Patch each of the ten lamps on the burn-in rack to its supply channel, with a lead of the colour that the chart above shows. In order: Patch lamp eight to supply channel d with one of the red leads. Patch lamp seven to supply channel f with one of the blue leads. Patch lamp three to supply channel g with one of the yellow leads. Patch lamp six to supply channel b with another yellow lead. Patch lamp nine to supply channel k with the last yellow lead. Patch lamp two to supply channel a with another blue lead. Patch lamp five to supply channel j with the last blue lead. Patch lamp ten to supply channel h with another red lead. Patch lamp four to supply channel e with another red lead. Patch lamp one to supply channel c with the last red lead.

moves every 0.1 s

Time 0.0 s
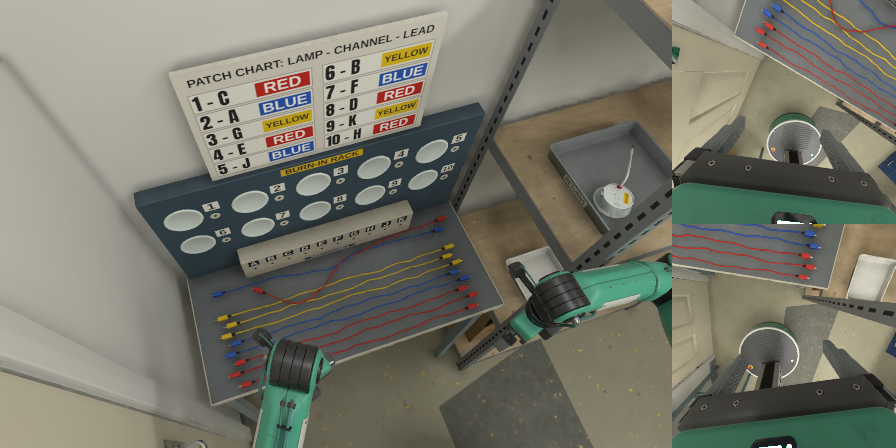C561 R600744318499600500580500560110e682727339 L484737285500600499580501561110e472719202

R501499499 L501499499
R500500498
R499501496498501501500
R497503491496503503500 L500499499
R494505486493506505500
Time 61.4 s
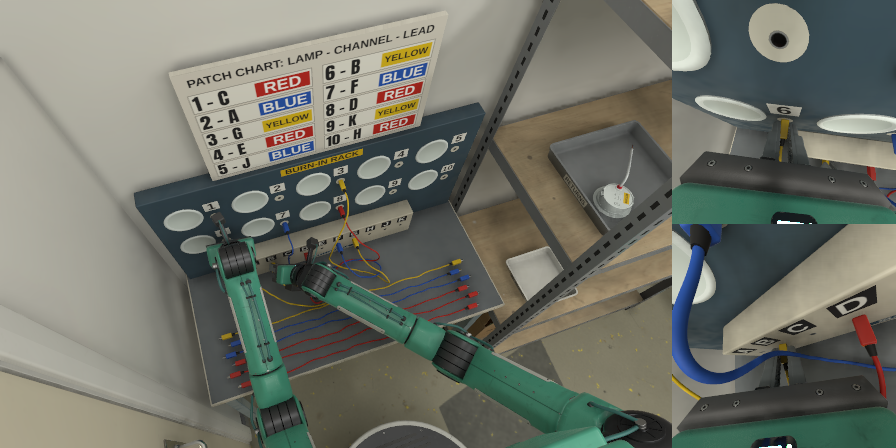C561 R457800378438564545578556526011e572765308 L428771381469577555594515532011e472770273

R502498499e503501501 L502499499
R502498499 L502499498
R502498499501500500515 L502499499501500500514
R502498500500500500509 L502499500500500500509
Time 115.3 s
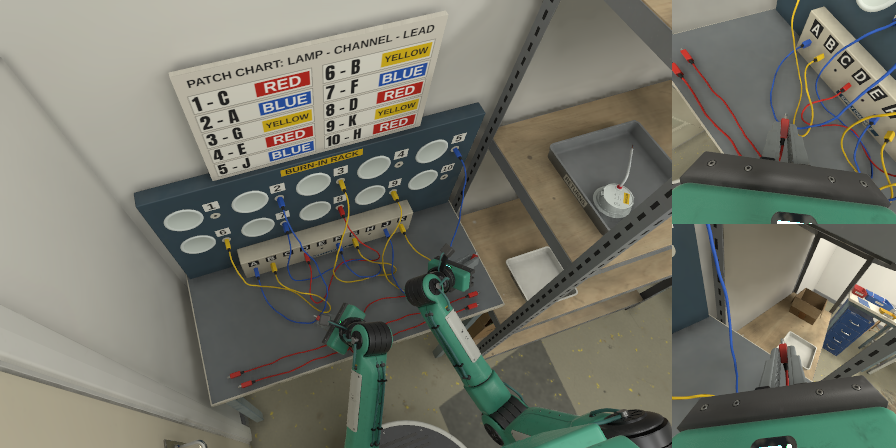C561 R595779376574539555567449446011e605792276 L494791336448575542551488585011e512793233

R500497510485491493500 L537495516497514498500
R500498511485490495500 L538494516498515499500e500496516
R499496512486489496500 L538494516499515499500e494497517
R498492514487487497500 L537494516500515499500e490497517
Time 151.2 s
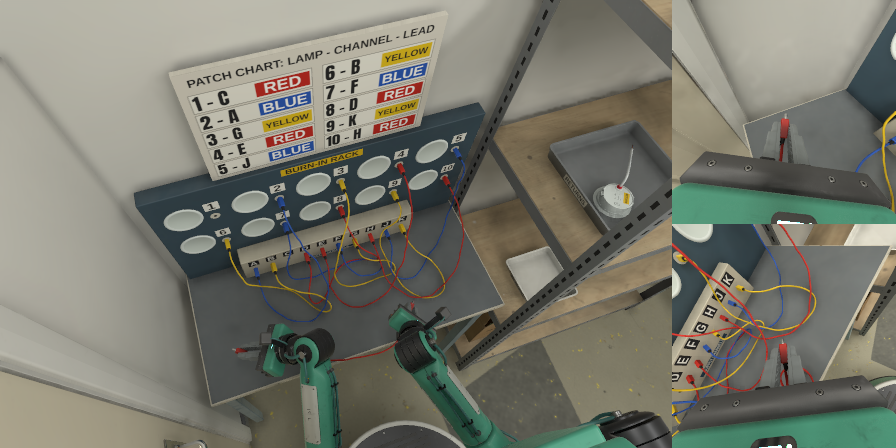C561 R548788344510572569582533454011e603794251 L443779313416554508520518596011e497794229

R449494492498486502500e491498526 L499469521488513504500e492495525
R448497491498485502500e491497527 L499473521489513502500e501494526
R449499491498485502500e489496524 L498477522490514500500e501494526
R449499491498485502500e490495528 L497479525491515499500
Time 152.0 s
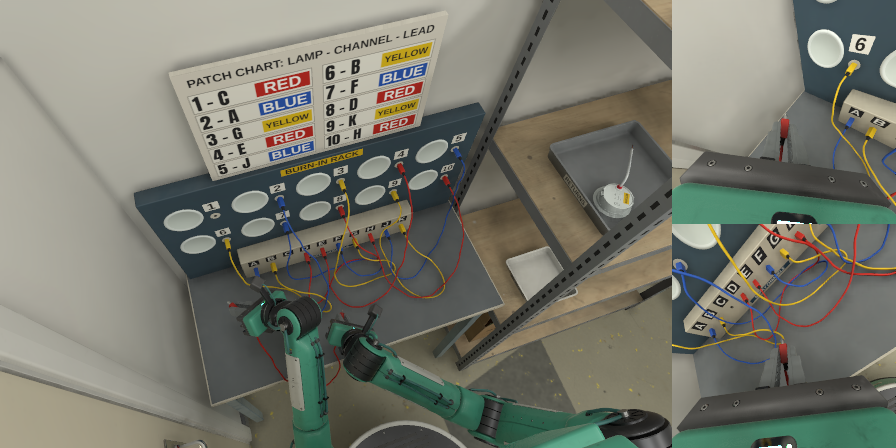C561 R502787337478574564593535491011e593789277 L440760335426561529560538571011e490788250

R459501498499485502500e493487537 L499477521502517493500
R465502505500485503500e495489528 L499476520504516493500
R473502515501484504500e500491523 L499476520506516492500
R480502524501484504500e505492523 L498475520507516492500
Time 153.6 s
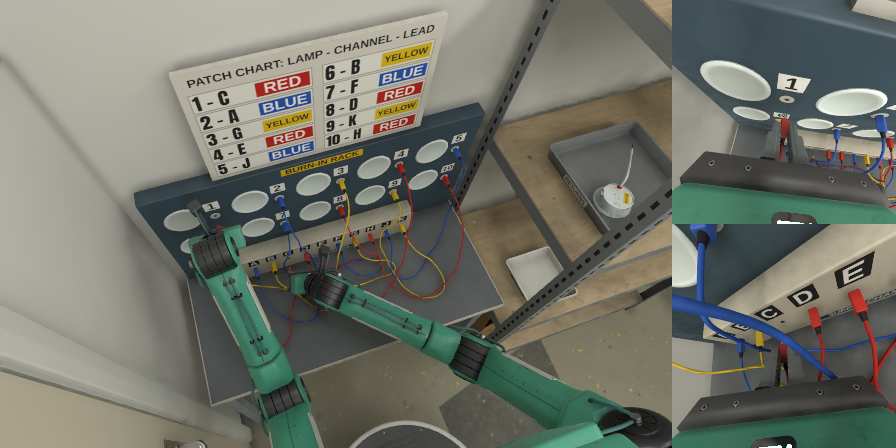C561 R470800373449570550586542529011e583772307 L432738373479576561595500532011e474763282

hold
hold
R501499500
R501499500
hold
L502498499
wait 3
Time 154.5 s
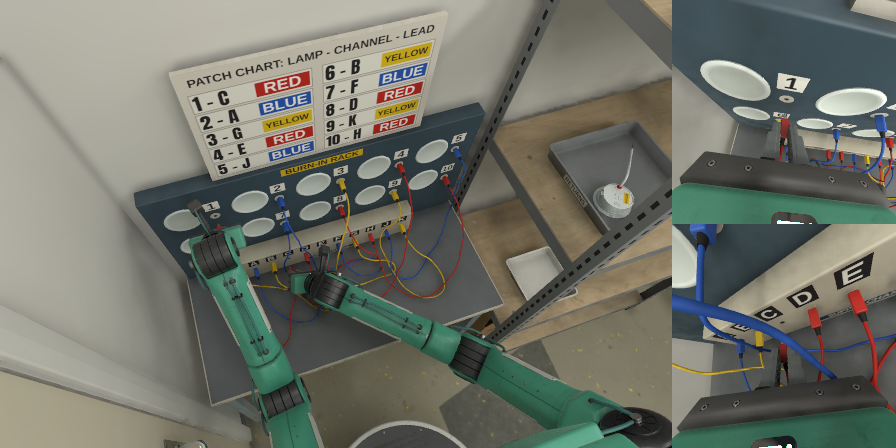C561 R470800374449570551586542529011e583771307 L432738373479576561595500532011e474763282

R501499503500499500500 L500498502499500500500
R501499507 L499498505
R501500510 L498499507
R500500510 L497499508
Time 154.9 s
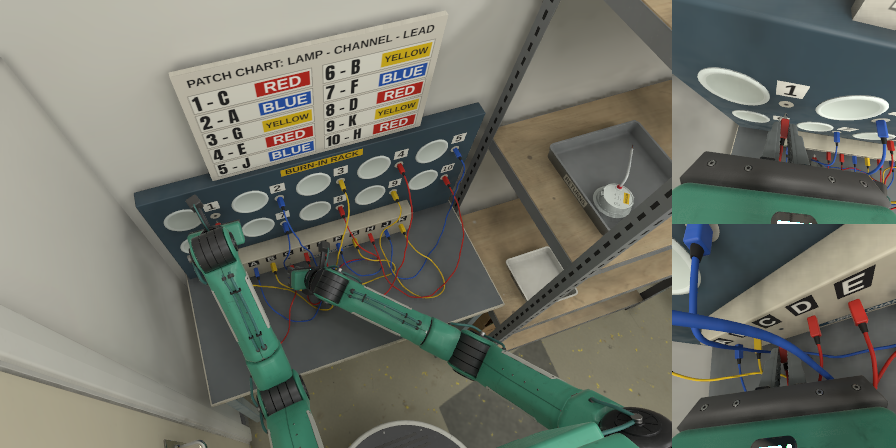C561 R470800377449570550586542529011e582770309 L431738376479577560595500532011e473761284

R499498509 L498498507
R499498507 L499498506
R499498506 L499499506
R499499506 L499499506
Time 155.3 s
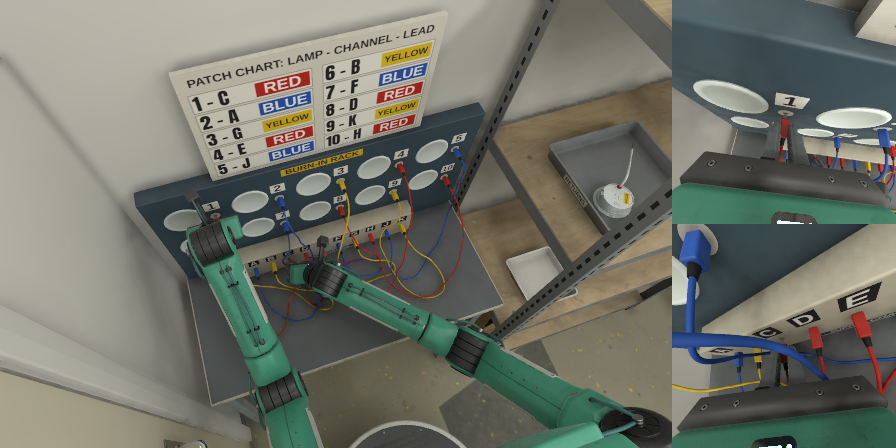C561 R469800380449570550586542529011e581768310 L429738378479577560595500532011e472759285

R499499507 L499498506
R498500508 L499499508
R498500509 L499499509
R497500510 L498499510
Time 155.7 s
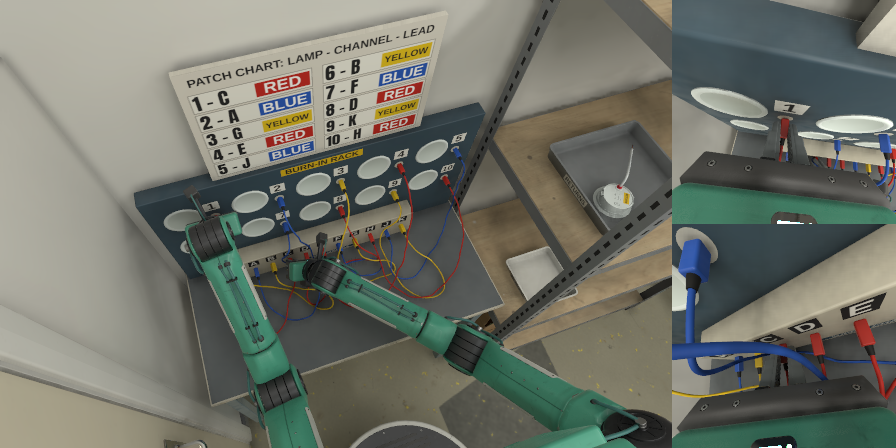C561 R469800382449570549586542529011e579766311 L429738381479578559595500532011e472757286

L499499508501500501500
hold
hold
R500500502 L501499502
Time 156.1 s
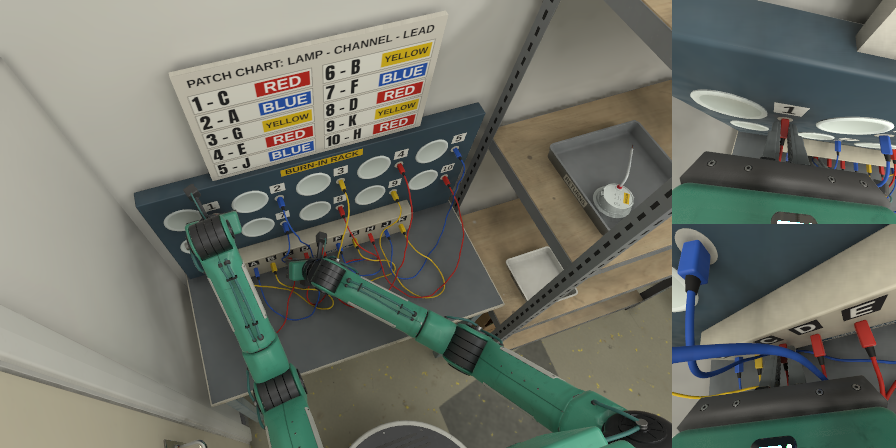C561 R469800382449570549586542529011e579766312 L428738381479578559595501532011e471757287

R501500498 L502499499
L502499498
R501500498500500500514 L502499498500500500514
R501500499500500500509 L502499499500500500509
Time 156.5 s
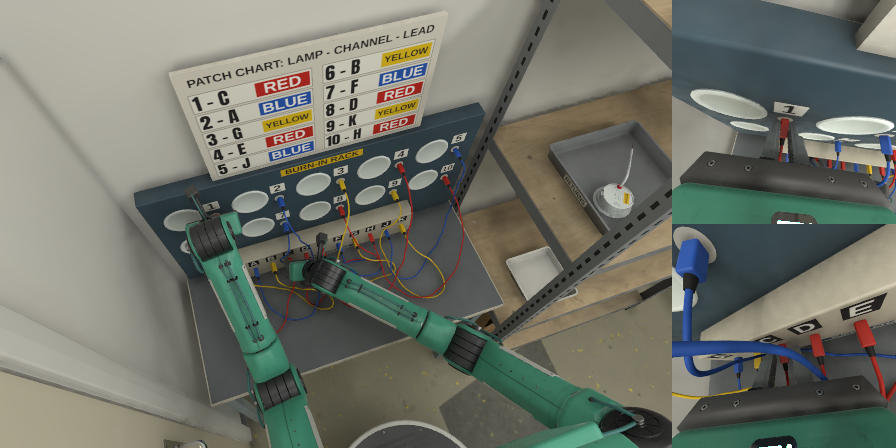C561 R469800383449570550586542529024e579767311 L429738381479578560595501532023e472758286

L502498500
R501498499
hold
hold
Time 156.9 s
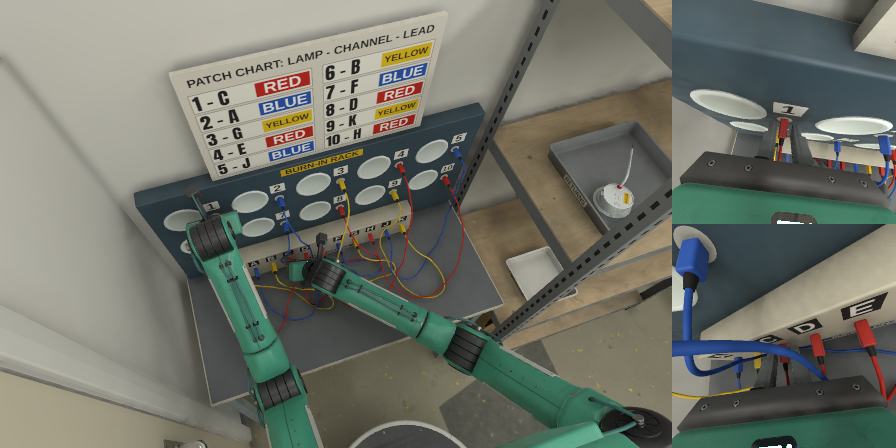C561 R469800382449570550586542529020e579767311 L429738381479577560595501532020e472758286

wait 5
R502498499
hold
R502498499
hold
hold
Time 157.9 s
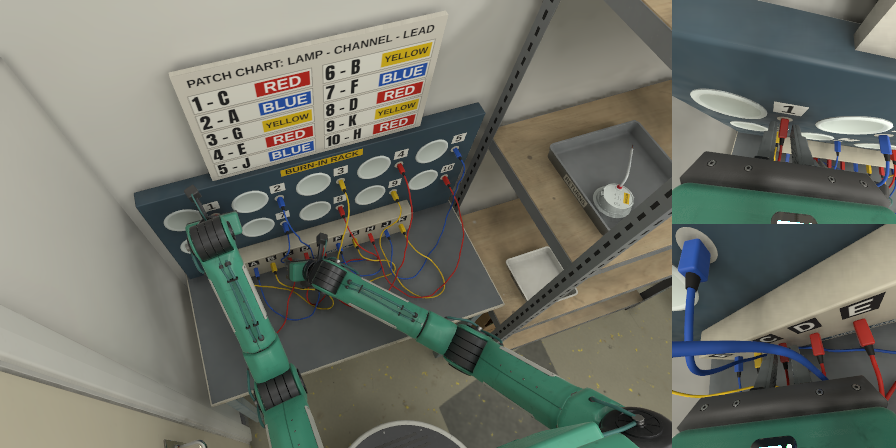C561 R469800382449570550586542529020e580767311 L429738381479577560595501532020e472758286

R503496497 L502496496
R506492492 L504492492
R511486481e513508498 L507489483
R515482471e517513495 L510488475502500501500
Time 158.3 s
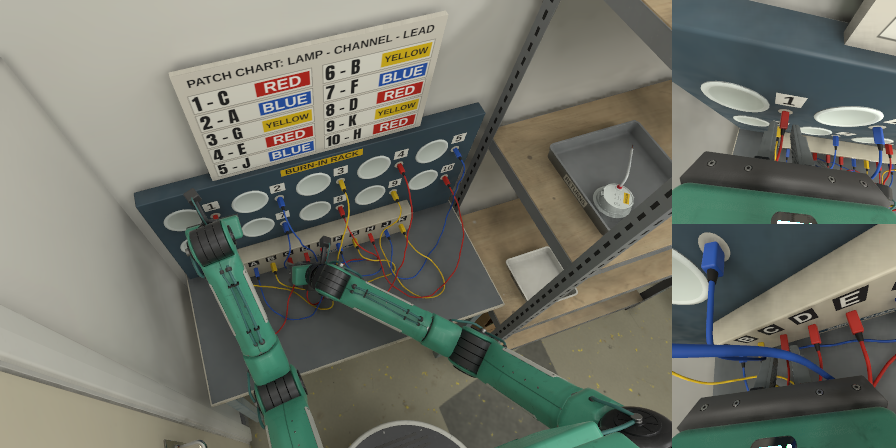C561 R471797378449570550586542529020e583769310 L430736377479577560595501532020e472758286

R515482463e516515490 L511492470504500502500
R514483459 L511497468506500502500
R513484457 L511500467507500502500
R513485457500500500509 L512501468507500503509
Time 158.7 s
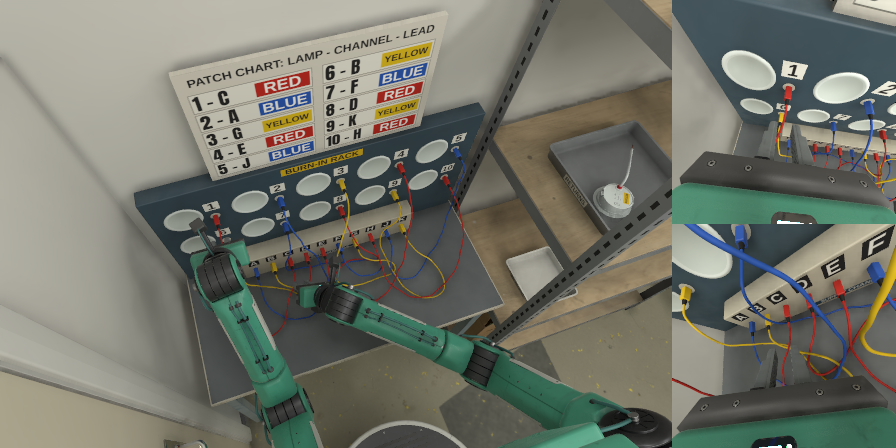C561 R478789359448570550586542530020e590777304 L435734362476570567595501533020e475768278

R513485457 L512500468506500503500
R513486458500500499514e508510487 L511500469506500502521
R511488464e506507490 L510500473505500502500
R509490471500500500509e504506491 L508500479504499502530
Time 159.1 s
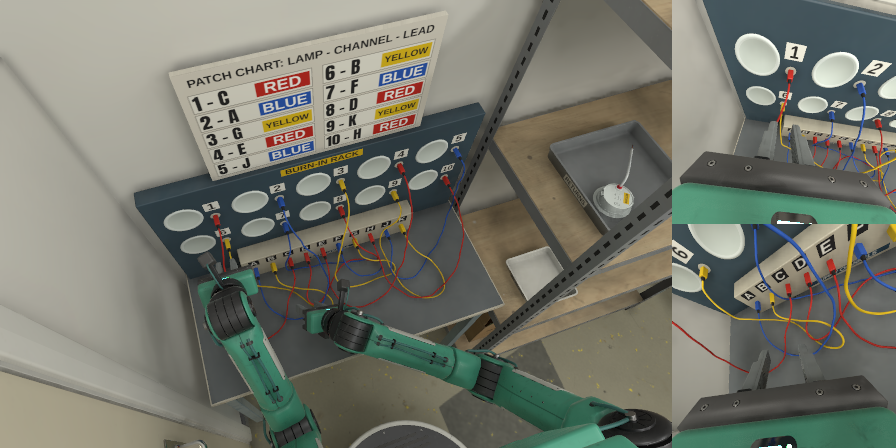C561 R482783343449570550586542530050e594781298 L439734350474563573594502533023e479777268

R506493481 L505499486
R503496491 L503499493501500500500
R501499497
hold
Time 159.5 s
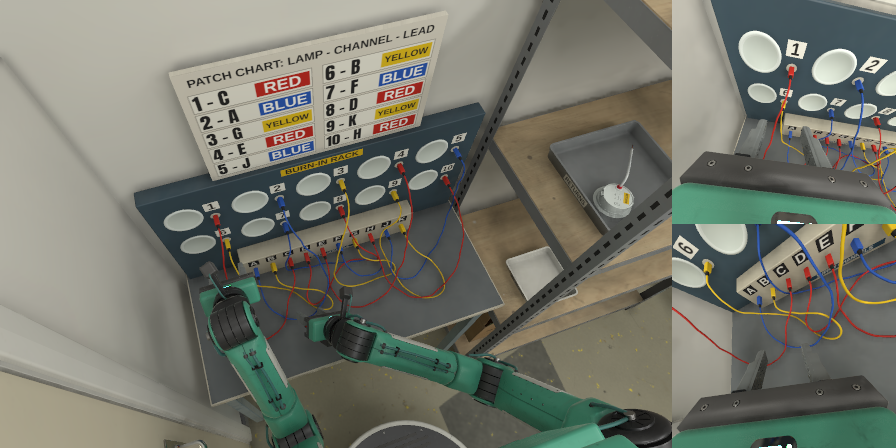C561 R483782339449570550586542530051e595783296 L440735347473562574594501533050e480779265

R501499499 L502499499
hold
hold
hold
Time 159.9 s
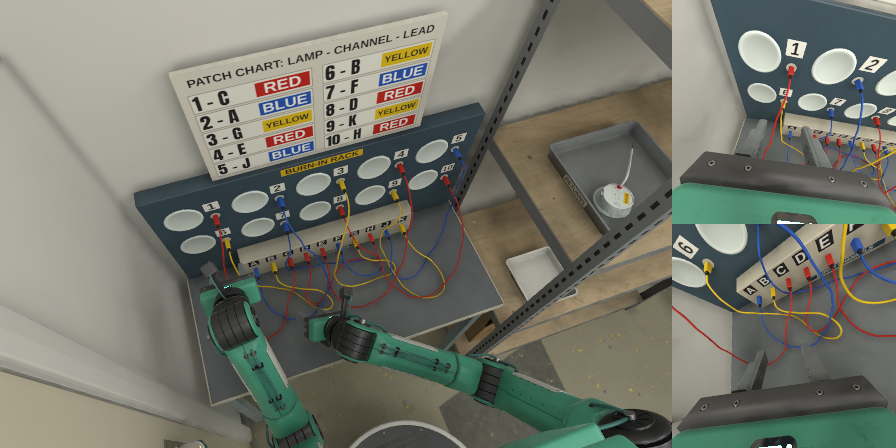C561 R483782339449570550586542530051e595783296 L440735347473562574594501533050e480779265

hold
hold
hold
hold
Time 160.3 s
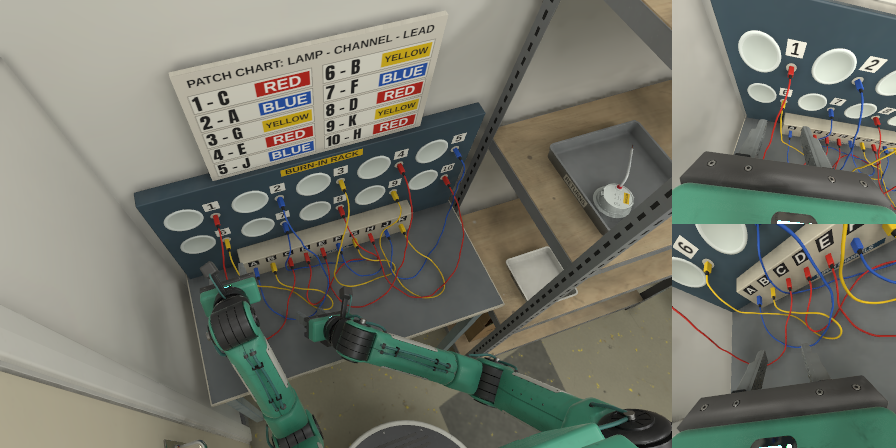C561 R483782339449570550586542530051e595783296 L440735347473562574594501533050e480779265

hold
hold
hold
hold
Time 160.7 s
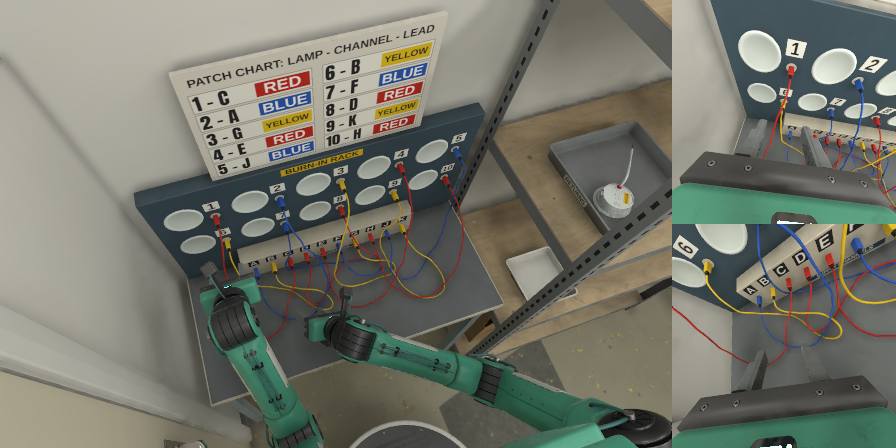C561 R483782339449570550586542530051e595783296 L440735347473562574594501533050e480779265

done
